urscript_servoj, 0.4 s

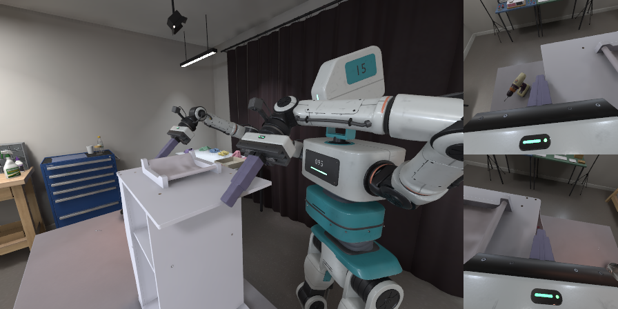R joints 107 19 -78 45 -88 65 -3, 756 -119 526, 65 37 -66, 50 -87 0, 0. L joints 141 42 -112 109 -100 90 86, 541 275 526, 66 35 -66, 46 -89 0, 0. Torso joints 401. Base. Camera 596 641 703, -17 -96 -22, -98 18 -3
servoj([1.8686, 0.3334, -1.3671, 0.7848, -1.5431, 1.1342, -0.0462]) # right
rq_move(255) # right
servoj([2.4637, 0.7361, -1.9567, 1.9002, -1.7440, 1.5783, 1.5066]) # left
rq_move(255) # left
set_torso([0.401])
set_base([0.000, 0.000, 0.0000])

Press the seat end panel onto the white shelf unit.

servoj([1.8695, 0.3377, -1.3716, 0.8107, -1.5490, 1.1317, -0.0224]) # right
servoj([2.4569, 0.7160, -1.9517, 1.8874, -1.7414, 1.5792, 1.5144]) # left
set_base([0.000, 0.000, 0.0002])
